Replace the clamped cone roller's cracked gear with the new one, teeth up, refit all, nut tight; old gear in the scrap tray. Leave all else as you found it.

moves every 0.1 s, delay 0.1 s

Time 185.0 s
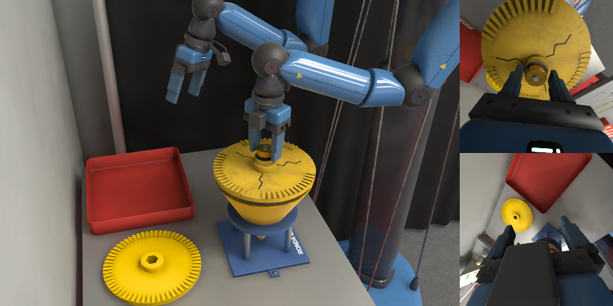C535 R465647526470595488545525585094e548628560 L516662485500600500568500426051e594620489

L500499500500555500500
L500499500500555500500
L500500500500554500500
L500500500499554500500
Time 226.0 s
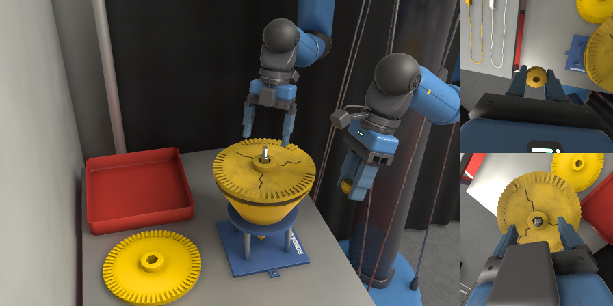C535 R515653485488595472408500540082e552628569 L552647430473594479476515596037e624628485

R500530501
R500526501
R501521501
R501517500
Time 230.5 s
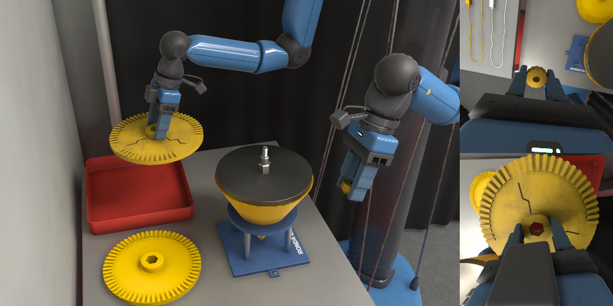C535 R445671522473595488461500592055e537627556 L551647429473594479476515596037e624628485

R464527526500511501500
R467525525500511501500
R473519520500509501500
R481513515500506501500
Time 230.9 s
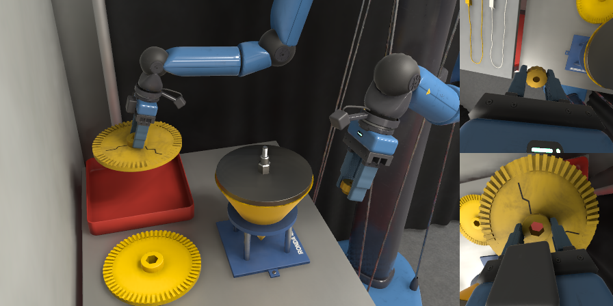C535 R430684533471595493476500597055e526625555 L551647429473594479476515596037e624628485

R490505508
hold
hold
hold
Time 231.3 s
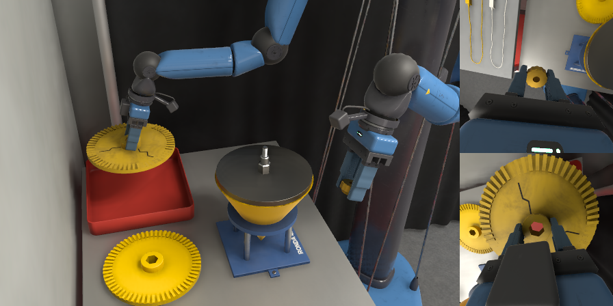C535 R426687535470595494480500598055e522624555 L551647429473594479476515596037e624628485

hold
hold
R500500500 L501501500
R501505500e500508500 L501507500e500508500
R501512501e500517500 L501515500e499517499
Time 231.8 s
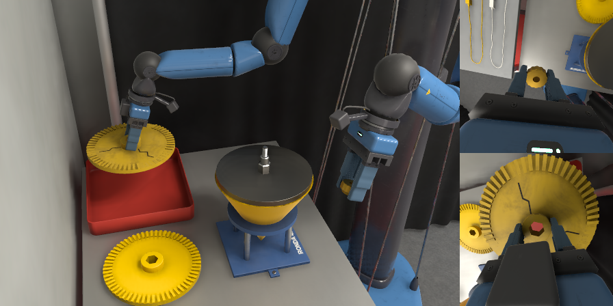C535 R426688535470595494480500598055e522624555 L551647429473594479476515596037e624628485

R501519500e500521500 L501521500e500521500
R500523500e499520500 L501524500e502521501
R501522500e500520500 L501524500e501520501
R501517500e501520500 L501519500e500520500
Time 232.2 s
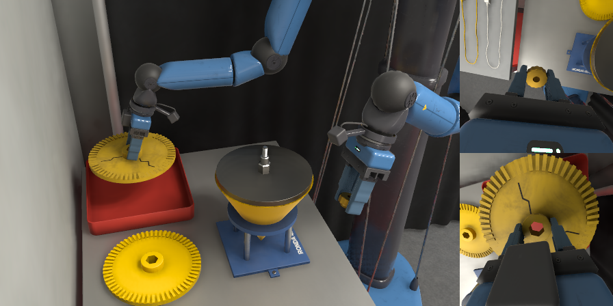C535 R426697535470595494480500598055e522632555 L551657429473594479477515596037e624636486

R501516500e500520500 L501518501e500520500
R501517501e500520500 L501519501e499520500
R501517501e500520500 L501519500e499520499
R501512500e501520500 L501514500e498520498
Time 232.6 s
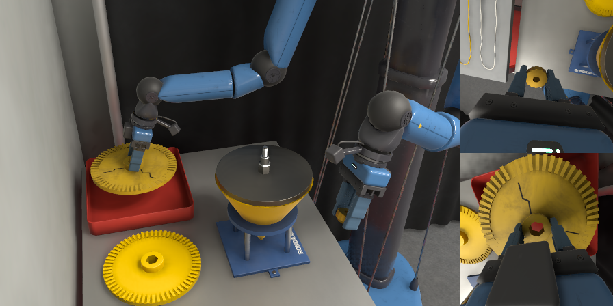C535 R426706535470595494480500598055e522641555 L551666429473594479476515596037e625645486

R501505500e501515500 L501506500e497514498
hold
hold
hold
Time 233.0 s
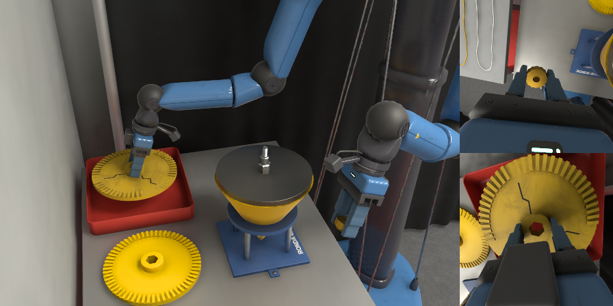C535 R426710535470595494480500598055e522647555 L551670429473594479476515596037e624651485

hold
R501508501
R501519502500501500500
R501524503
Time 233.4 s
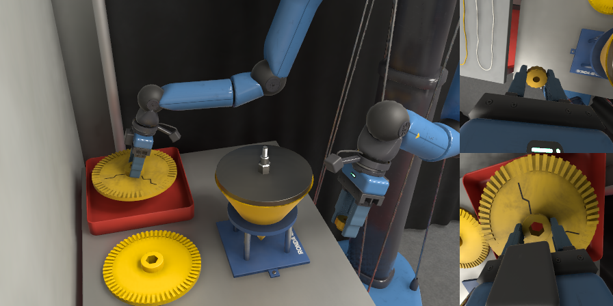C535 R426712535470595494480500598055e522647555 L551670429473594479476515596037e624650485

R500524504
R501522504
R502517502
R501511501
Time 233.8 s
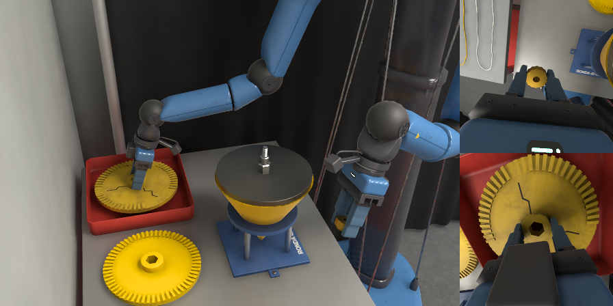C535 R426724537470595494481500598055e519646555 L551670429473594479476515596037e624651485

R501508500
R501504500
hold
R502498501500501500500
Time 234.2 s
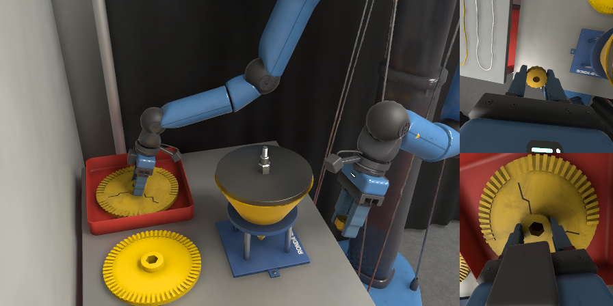C535 R426729537470595494480500598055e517645554 L551670429473594479476515596037e624650485

hold
hold
R500500500500500500527
hold
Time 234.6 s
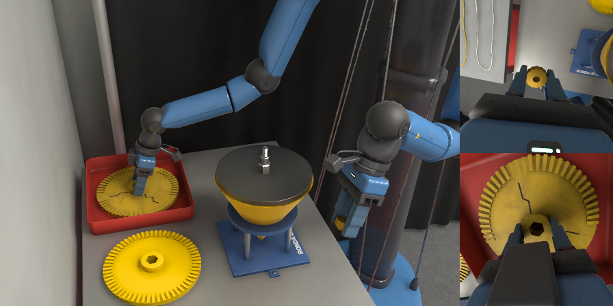C535 R426729537470595494481500598055e518645554 L551670429473594479476515596037e624650485

hold
hold
hold
hold
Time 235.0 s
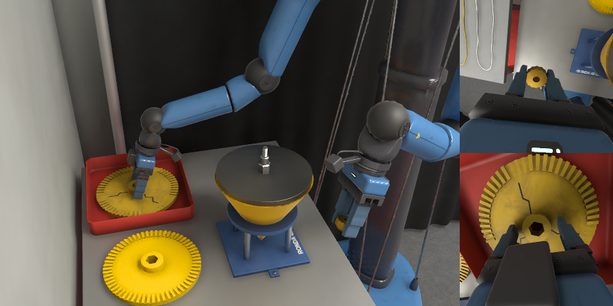C535 R426729537470595494481500598082e517645554 L551670429473594479476515596037e624650485

R501498500
R501487500
R501475499500499500500
R501466495500498500500
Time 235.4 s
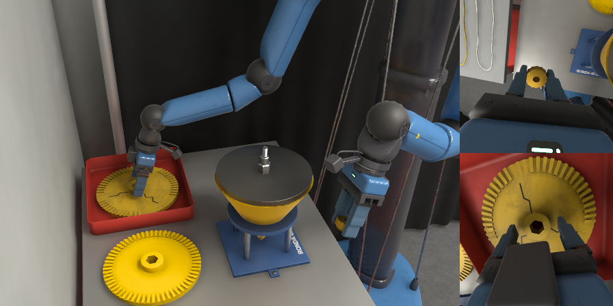C535 R426725537470595494481500598082e519646554 L551670429473594479476515596037e624650485

R503463489500496501500
R506465481500492501500
R508468474499489500500
R510473467499486501500
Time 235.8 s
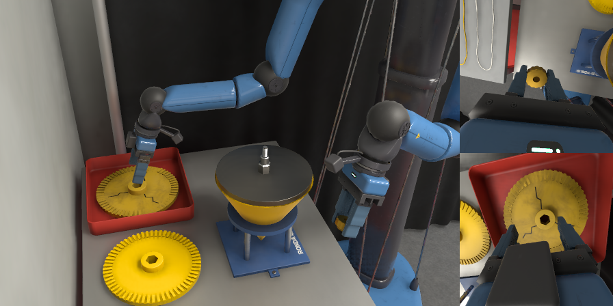C535 R428709531470595491472500596082e523647554 L552670429473594479476515596037e624650485

R511479462500484501500
R512484458500483501500
R511488456500483501500
R512495454500483500500
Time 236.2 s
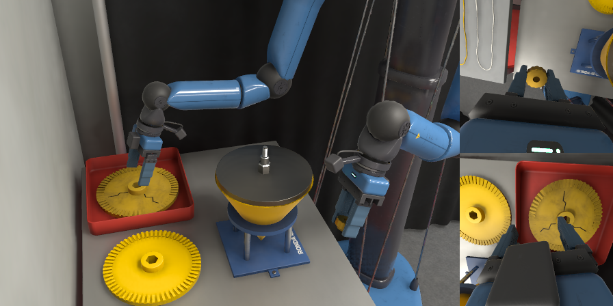C535 R433700513471594484450499586082e525647552 L552670429473594479476515596037e624650485

R511500453500483500500
R511503453501483500500
R511505452501483500500
R512508453500483500500
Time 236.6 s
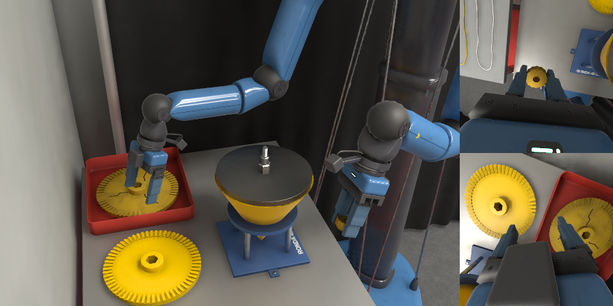C535 R438701492476595479429498570082e522646546 L551670429473594479476515596037e624650485

R512509454499483500500
R512513458499483500500
R512519462498484500500
R511524468497486500500
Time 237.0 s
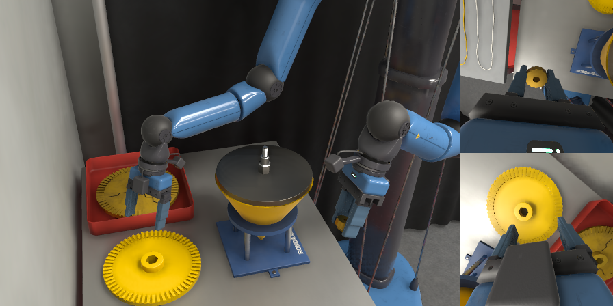C535 R443706472482595473413498549082e518643538 L552670429473594479476515596037e624650485

R510526476497489499500
R506525487498494500500
R502522496498498500500
R500513500499499500500
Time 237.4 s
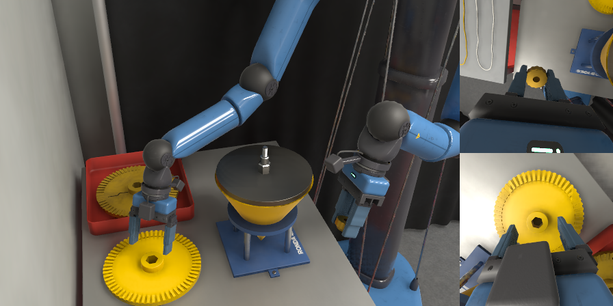C535 R447718463487594468407500537082e514639531 L551670429473594479476515596037e624650485

hold
hold
hold
R501507500
R501515499
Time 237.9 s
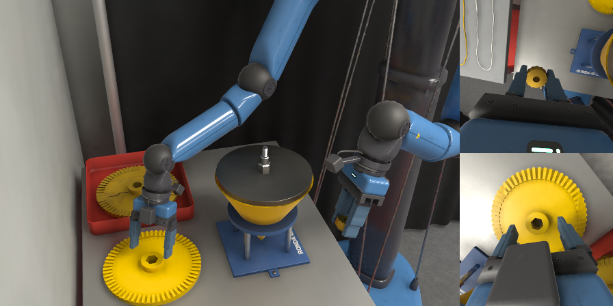C535 R447720463487593467407500537082e513638531 L552670429473594479476515596037e624650485

R500516499
R499514499
R500512500
R501510500
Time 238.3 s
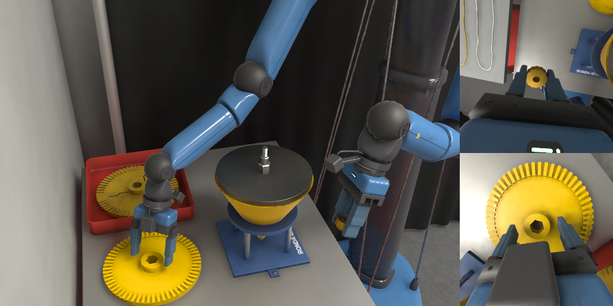C535 R447726463487593467407500536082e509636528 L551670429473594479476515596037e624650485

R501506500
hold
hold
R500499501500500500460
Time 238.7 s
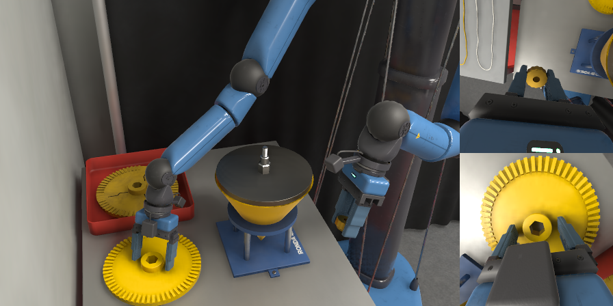C535 R447729463487593467407500537082e508634526 L552670429473594479476515596037e624650485

R500499501500500500460
R500500500500500500460
R500500500500500500460
R500499500500500500460
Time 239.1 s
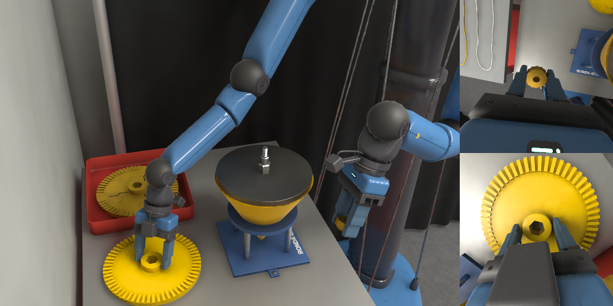C535 R447730463487593467407500537058e508634526 L552670429473594479476515596037e624650485

R500499500500500500460
R500499500500500500490
R500499500500500500490
R500499500500500500490
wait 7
R500498500
hold
hold
R500490500
